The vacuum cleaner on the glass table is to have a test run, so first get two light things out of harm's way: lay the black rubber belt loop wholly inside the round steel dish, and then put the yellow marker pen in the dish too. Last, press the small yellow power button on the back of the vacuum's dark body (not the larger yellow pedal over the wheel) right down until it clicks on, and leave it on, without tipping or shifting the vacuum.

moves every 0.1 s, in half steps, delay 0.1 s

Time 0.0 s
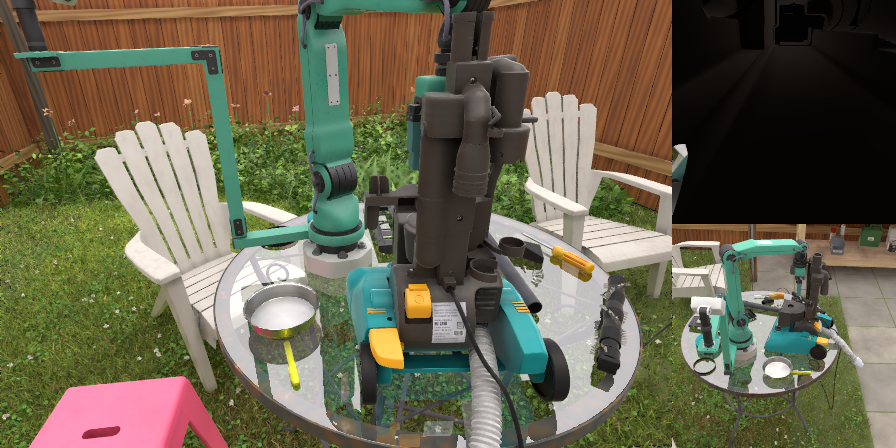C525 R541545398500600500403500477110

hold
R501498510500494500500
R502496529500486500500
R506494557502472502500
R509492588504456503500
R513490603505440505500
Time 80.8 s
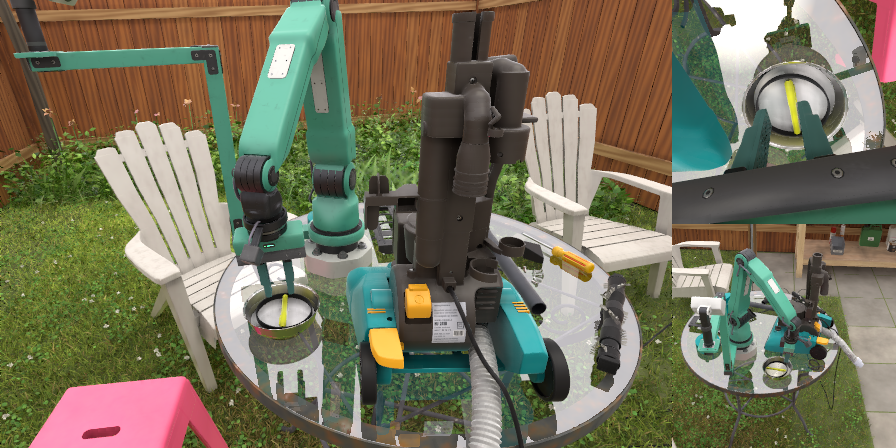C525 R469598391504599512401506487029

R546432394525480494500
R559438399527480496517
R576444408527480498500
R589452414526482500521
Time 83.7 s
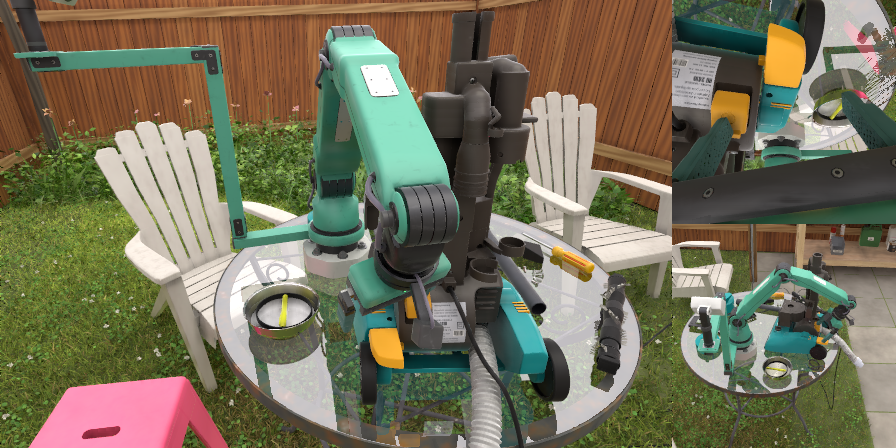C525 R511585361491586551408513462110

R504522503
hold
R512496504
R514470504
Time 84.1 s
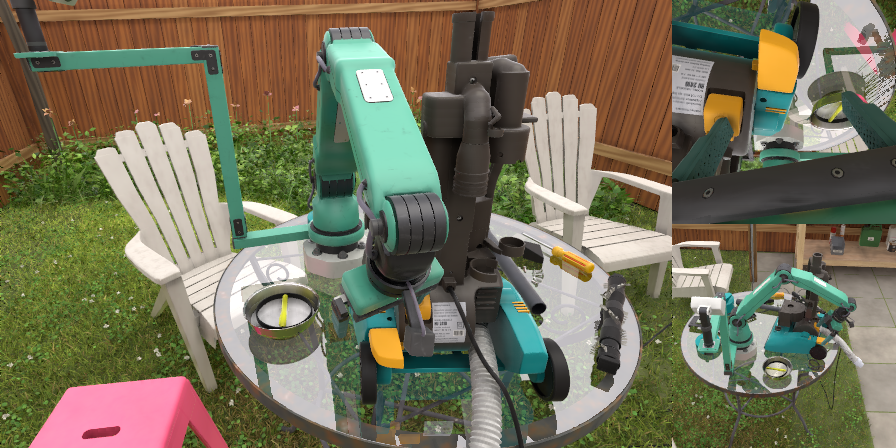C525 R509587360492586551408514463110

R518450505
R520442505
R514452502
hold
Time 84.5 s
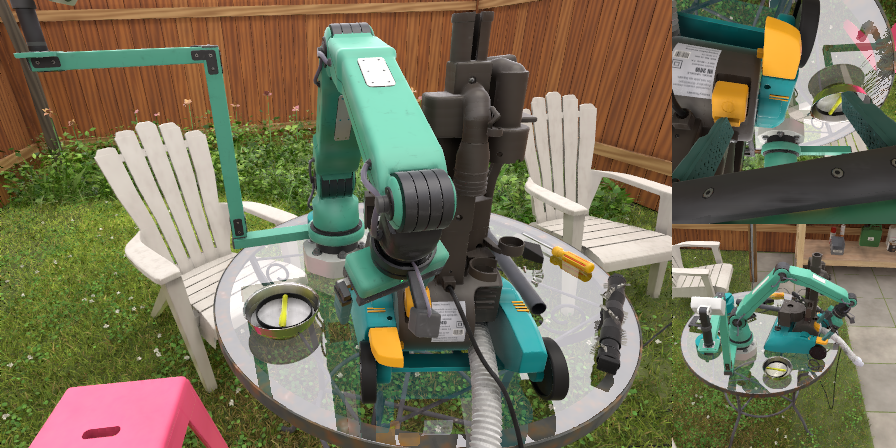C525 R511582361492586551408513463110

hold
hold
hold
hold
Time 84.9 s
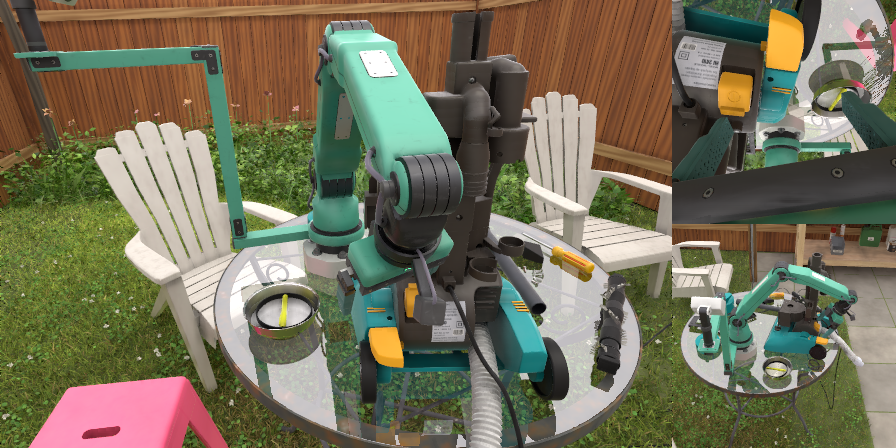C525 R511578361491586551408513462110

R493492491
R485484482500502498500
R470468467501502496500
R458456455501502494500
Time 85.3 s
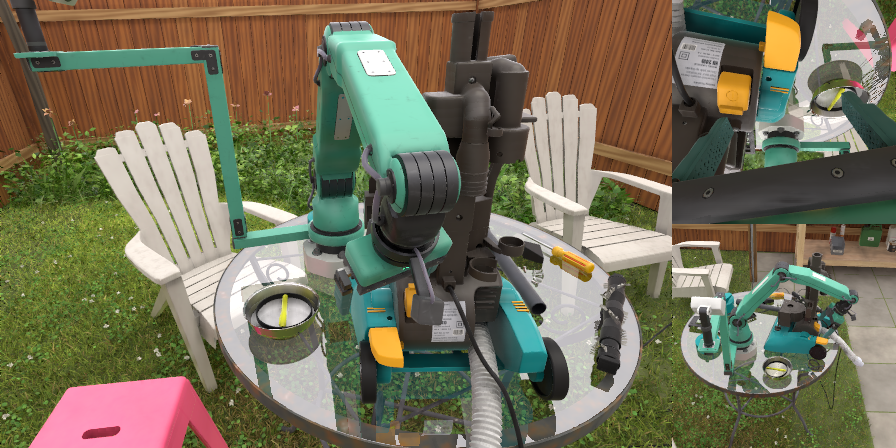C525 R510577359492586551408514463110

R449448446501502492500
R450446444501502492500
R457454451
R467464463501502496500
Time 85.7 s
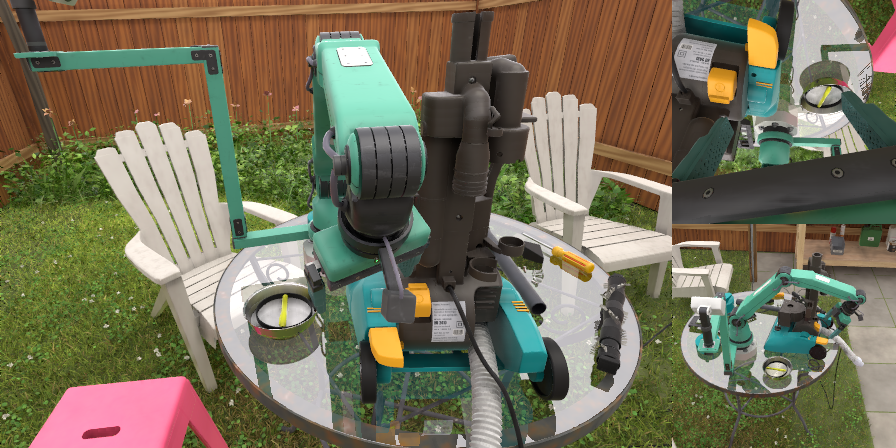C525 R503569351496586551408517464110

R479478477
R490488488500500498500
hold
hold
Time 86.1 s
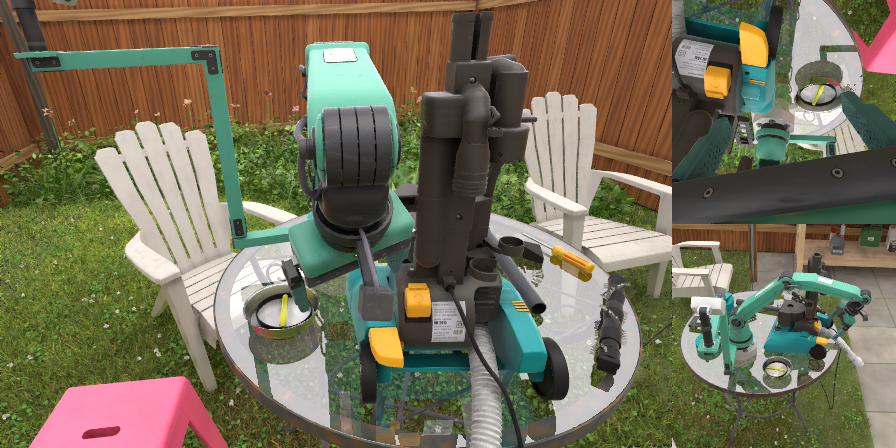C525 R499565348498586552408519465110

hold
hold
hold
hold
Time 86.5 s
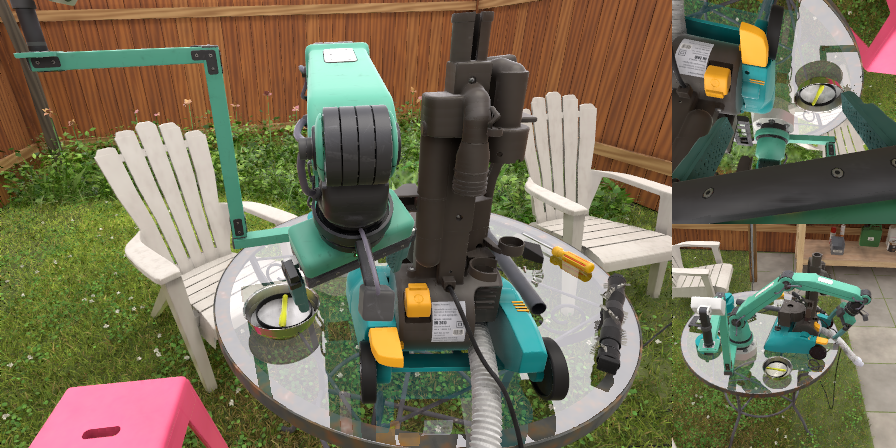C525 R499565347498586552409519464110

hold
hold
hold
hold
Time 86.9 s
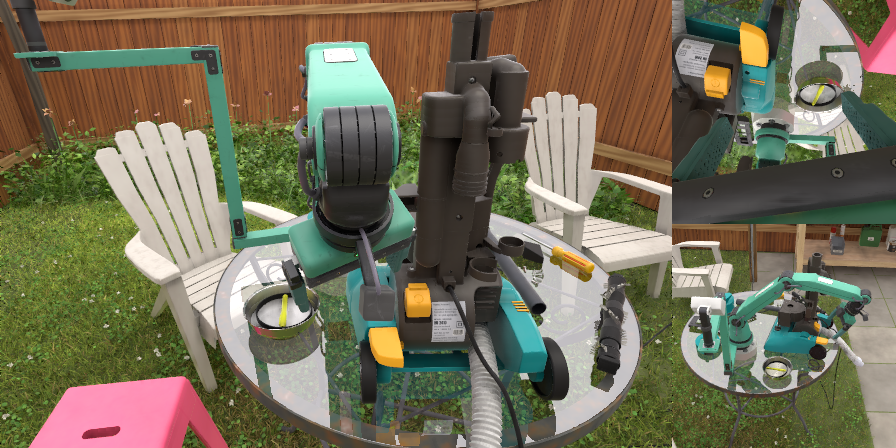C525 R499565348498586552409519464110

done
